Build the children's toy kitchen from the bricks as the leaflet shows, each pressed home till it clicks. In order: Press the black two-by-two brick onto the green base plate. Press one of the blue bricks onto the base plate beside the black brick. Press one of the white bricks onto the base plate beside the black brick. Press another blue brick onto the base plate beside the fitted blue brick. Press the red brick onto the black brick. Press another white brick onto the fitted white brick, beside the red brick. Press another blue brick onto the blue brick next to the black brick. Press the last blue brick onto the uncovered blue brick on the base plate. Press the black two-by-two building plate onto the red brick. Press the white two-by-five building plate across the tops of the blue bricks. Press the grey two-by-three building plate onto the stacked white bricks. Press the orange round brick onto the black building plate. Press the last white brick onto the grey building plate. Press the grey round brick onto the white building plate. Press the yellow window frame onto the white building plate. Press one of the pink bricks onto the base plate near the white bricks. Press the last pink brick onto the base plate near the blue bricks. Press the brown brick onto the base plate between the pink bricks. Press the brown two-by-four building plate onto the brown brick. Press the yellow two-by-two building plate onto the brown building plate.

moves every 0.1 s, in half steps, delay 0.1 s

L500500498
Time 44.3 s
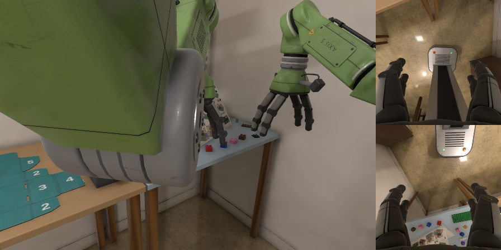C519 R565547389500600500406500466126t518426647i518574647m482574647r482426647e588512321 L503547361500600500594500534126t518574647i518426647m482426647r482574647e492511289

R500494498 L500494498
R500482498e500484500 L500482498e500484500
R500474498e500474500 L500474500e500474500
R500476498e500476500 L500476500e500476500
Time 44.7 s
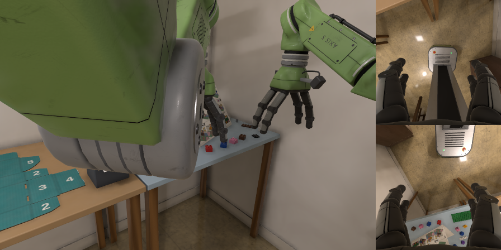C519 R565544389500600500406500466126t518426647i518574647m482574647r482426647e588509321 L503544361500600500594500534126t518574647i518426647m482426647r482574647e492508289

R500488498e500488500 L500488498e500488500
hold
hold
R494504502500502500500t500503500i500498500m500498500r500502500 L500508500
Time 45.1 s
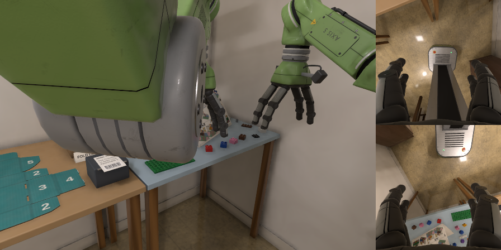C519 R565543389500600500406500466126t518426647i518574647m482574647r482426647e588508321 L503542361500600500594500534126t518574647i518426647m482426647r482574647e492507289

R486512502500504500500t500508500i500492500m500492500r500508500 L500518500
R474524505500510500500t500512500i500488500m500488500r500512500 L500536498
R462536509500514500500t500510500i500489500m500489500r500511500 L500554500
R446552512500520500500t500508500i500489500m500489500r500511500 L500576500
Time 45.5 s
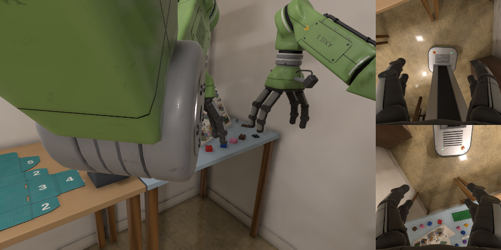C519 R559548390500600500404500472108t518438647i518562647m482562647r482438647e588513325 L503550360500600500594500534126t518574647i518426647m482426647r482574647e492513289

R434562514500524500500t500506500i500489500m500489500r500511500e489536528 L500590500e500534496
R425568516502526500500t500505500i500489500m500489500r500511500 L500592498
R424570514502526502500t500505500i500489500m500489500r500511500 L500588498
R428566514502524502500t500507500i500489500m500489500r500511500e479528529 L500574498
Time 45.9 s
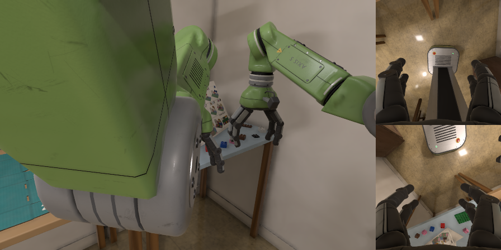C519 R544562394501600500400501490089t518445647i518550647m482550647r482450647e584522332 L503570361500600499594500534126t518574647i518426647m482426647r482574647e491522286

R436558512502522502500t500508500i500489500m500489500r500511500 L500558498
R446548508502520504500t500509500i500489500m500489500r500511500 L500540498
R458538507500516504500t500509500i500488500m500488500r500512500 L500524498
R472528505500510502500t500509500i500489500m500489500r500511500 L500512496
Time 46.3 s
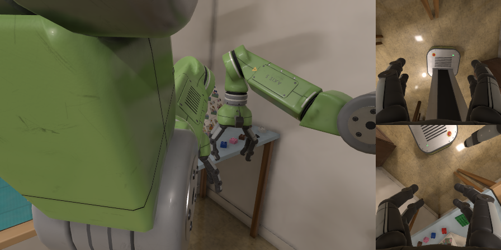C519 R532574396501600500400501505065t518455647i518537647m482537647r482463647e579526338 L502579361500600500594500534126t518574647i518426647m482426647r482574647e491525285

R482518503502506502500t500508500i500495500m500495500r500505500
R492508500502504502500t500511500i500496500m500496500r500504500 L502500498
R498502498t500503500i500494499m500494499r500506499
Rt500512497i500480494m500480494r500520494
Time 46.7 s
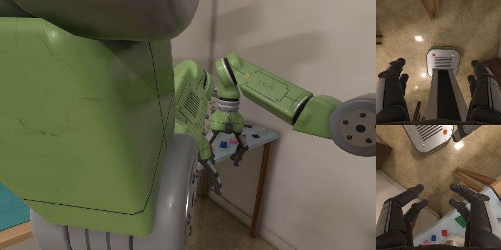C519 R529576397500600500400500508047t518466647i518529647m482529647r482471647e578527339 L502580361500600500594500534126t518574647i518426647m482426647r482574647e491525285

Rt500504500i500499500m500499500r500501500
Rt500508499i500495499m500495499r500505499
Rt500500501i500510502m500510502r500490502
hold
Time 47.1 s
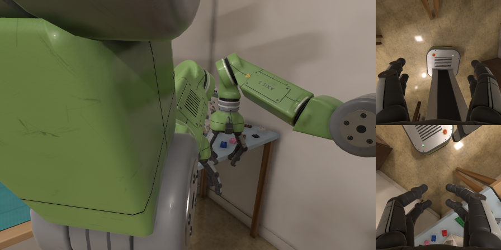C519 R529576397500600500400500508033t518473646i518523646m482523646r482477646e578527338 L503580361500600500594500534126t518574647i518426647m482426647r482574647e491525285

hold
Rt500499500
R502498498 L502498496
hold
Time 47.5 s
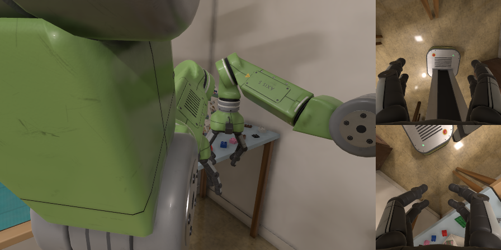C519 R529576397500600500400500508041t518472646i518529646m482529646r482471646e578527338 L503580360500600500594500534126t518574647i518426647m482426647r482574647e491525285

hold
hold
R500498498 B501499501
B503494506
B507488513
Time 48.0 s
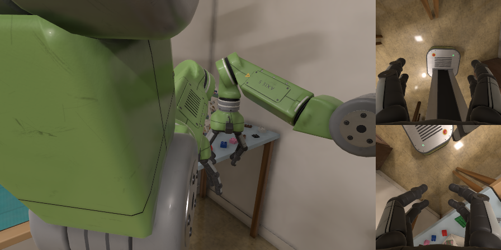C519 R529576397500600500400500508041t518471646i518529646m482529646r482471646e578527339 L503580361500600500594500535126t518574647i518426647m482426647r482574647e492525285

B510482520
B514476526
B518470532
B521464538
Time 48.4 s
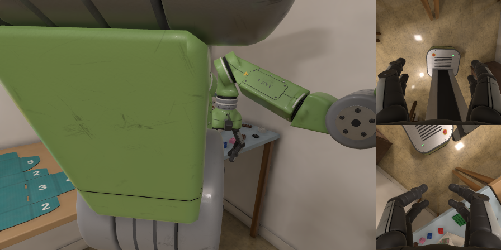C519 R528576404500600501400500500041t518471646i518529646m482529646r482471646e582527351 L505580366500600500591500542126t518574647i518426647m482426647r482574647e500525290

B524460543
B527456549
B530452553
B532448557
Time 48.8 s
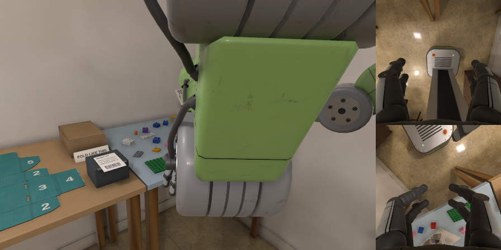C519 R526576418500600500401500486041t518471646i518529646m482529646r482471646e587527373 L509580377500600500584500555126t518574647i518426647m482426647r482574647e514525301

B535445560
B536443563
B537441566
B538440567
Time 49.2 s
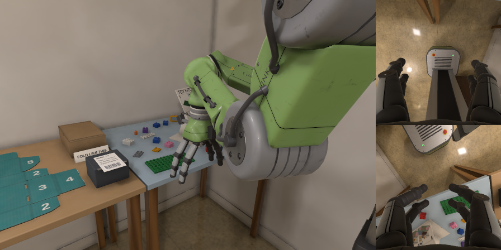C519 R520576436500600500405500467041t518471646i518529646m482529646r482471646e588527403 L511580392500600500572500569126t518574647i518426647m482426647r482574647e530525319

B539439568
B539438568
B538440567
L498500499 B538441565
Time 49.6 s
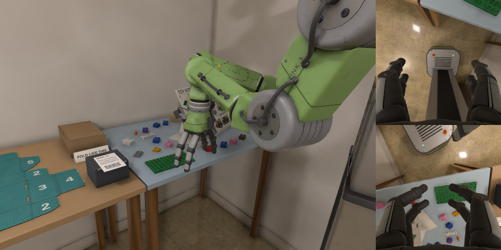C519 R511576452500600500413500451041t518471646i518529646m482529646r482471646e585527427 L510580407500600500558500581126t518574647i518426647m482426647r482574647e541525335

R500500497 B537442563
B535444561
B532448558
B530451554
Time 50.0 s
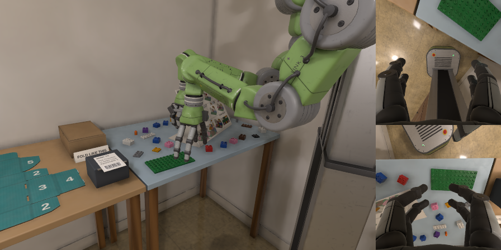C519 R497576468500600500425500434041t518471646i518529646m482529646r482471646e573527463 L505580424500600500540500592126t518574647i518426647m482426647r482574647e552525363

B528455549
B525460545
B522464540
B518469533
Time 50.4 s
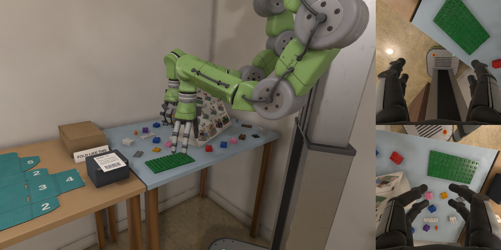C519 R486576476500600500435500424041t518471646i518529646m482529646r482471646e562527482 L500580434500600500527500596126t518574647i518426647m482426647r482574647e555525380

B514475527
B511481521
B508487514
B504493507
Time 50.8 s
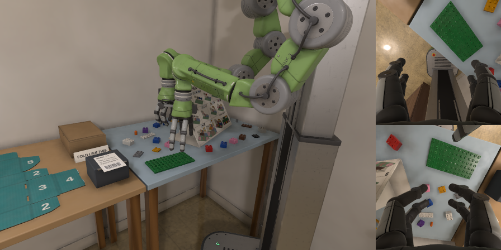C519 R481576480500600500440500420041t518471646i518529646m482529646r482471646e557527489 L498580438500600500521500598126t518574647i518426647m482426647r482574647e556525387

hold
hold
hold
hold
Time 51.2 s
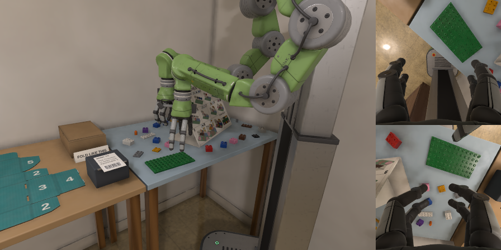C519 R481576480500600500440500420041t518471646i518529646m482529646r482471646e556527491 L498580438500600500520500598126t518574647i518426647m482426647r482574647e556525388

hold
hold
hold
hold
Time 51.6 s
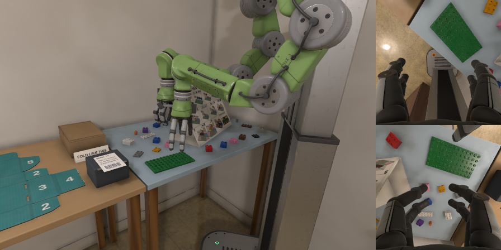C519 R481576480500600500440500420041t518471646i518529646m482529646r482471646e556527491 L497580438500600500520500598126t518574647i518426647m482426647r482574647e556525388

hold
hold
hold
R496500505500502500500 Lt500494500i500506500m500506500r500494500
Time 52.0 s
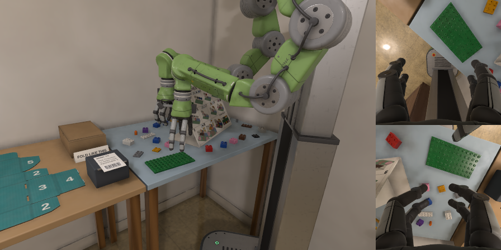C519 R481576480500600500440500420041t518471646i518529646m482529646r482471646e556527491 L497580438500600500520500598126t518574647i518426647m482426647r482574647e556525388

R488502511500504500500 Lt500489500i500511500m500511500r500489500
R475502524500510500500 Lt500488500i500512500m500512500r500488500
R460504535500516500500 Lt500491500i500511500m500511500r500489500
R445506548500520500500 Lt500494500i500511500m500511500r500489500
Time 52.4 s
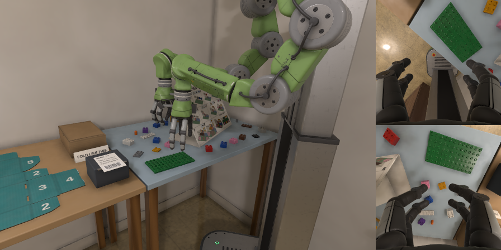C519 R475577485500600500435500424041t518471646i518529646m482529646r482471646e551527491 L497580438500600500520500598106t518561647i518439647m482439647r482561647e556525388

R435508559501524502500 Lt500495500i500511500m500511500r500489500
R425510562501526502500 Lt500495500i500511500m500511500r500489500
R421510564501528502500 Lt500493500i500511500m500511500r500489500
R420508565501528502500 Lt500492500i500511500m500511500r500489500
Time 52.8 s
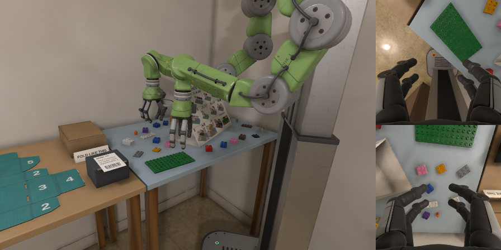C519 R459579498501600500422500438041t518471646i518529646m482529646r482471646e535525494 L497580438500600500520500598086t518554647i518452647m482452647r482548647e556525388

R421508567501528502500 Lt500492500i500511500m500511500r500489500
R429510573501528502500 Lt500492500i500512500m500512500r500488500
R441510582501530502500 Lt500491500i500512500m500512500r500488500
R462510591501530502500 Lt500491500i500505500m500505500r500495500
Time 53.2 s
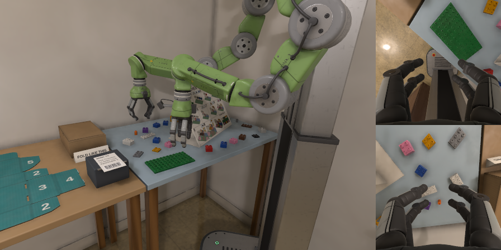C519 R445582511501600500411501454041t518471646i518529646m482529646r482471646e522521499 L497580438500600500520500598065t518545647i518464647m482464647r482536647e556525388

R485508599502528503500 Lt500490500i500506500m500506500r500494500
R510510601502528503500 Lt500488500
R528510600501528502500 Lt500494498i500512497m500512497r500488497
R542510596500528500500 Lt500498500i500501500m500501500r500499500
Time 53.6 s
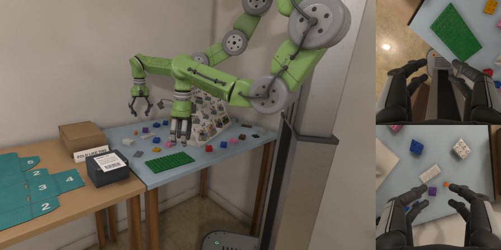C519 R442584532500600500404500474041t518471646i518529646m482529646r482471646e516517508 L497580438500600500520500598045t518532647i518471647m482471647r482529647e556525388

R546508596501530502500 Lt500498500i500502500m500502500r500498500
R547510593501528502500 Li500496501m500496501r500504501
R548510590502528499500
R550510591502528499500
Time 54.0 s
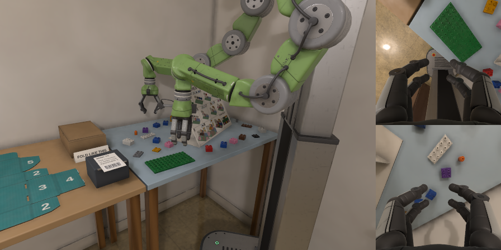C519 R452587553500600499400500495041t518471646i518529646m482529646r482471646e520518516 L498580438500600500520500598040t518530647i518473646m482473646r482527646e556525388

R552510590501528502500
R559510586500528500500 Li500499500m500499500r500501500
R563508581502528499500
R568508578502528499500
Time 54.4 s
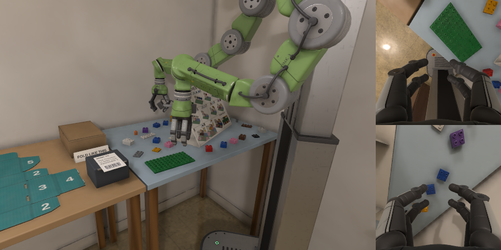C519 R465589575500600500402500519041t518471646i518529646m482529646r482471646e525517527 L497580438500600500520500598042t518529647i518472647m482472647r482528646e556525388

R573510574502528499500
R575510570502528499500
R577510569500528500500
R581512564500528500500
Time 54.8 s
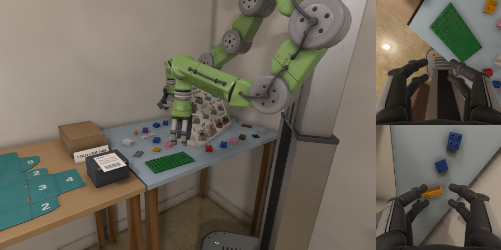C519 R479592590500600500407500537041t518471646i518529646m482529646r482471646e529518532 L497580438500600500520500598042t518529647i518471647m482471647r482529647e556525388

R581512560502528499500
R579518549502526499500
R573520539502522499500
R563520526502518499500
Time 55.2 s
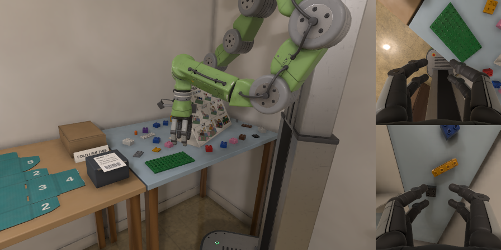C519 R498597603500600499417500556041t518471646i518529646m482529646r482471646e538518539 L497580439500600500520500598042t518529647i518471647m482471647r482529647e556525388

R549518518502514499500
R535516508500510500500
R521510504500506500500
R513504502
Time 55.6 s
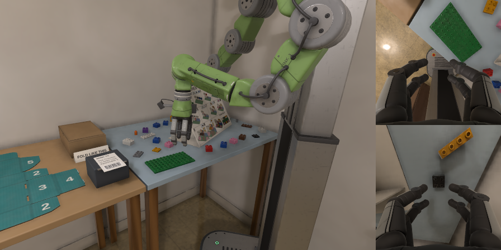C519 R506600606500600499422500563041t518471646i518529646m482529646r482471646e541519541 L497580438500600500520500598042t518529647i518471647m482471647r482529647e556525388

hold
hold
R501498497
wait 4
R500496496 L502500496
L501500495
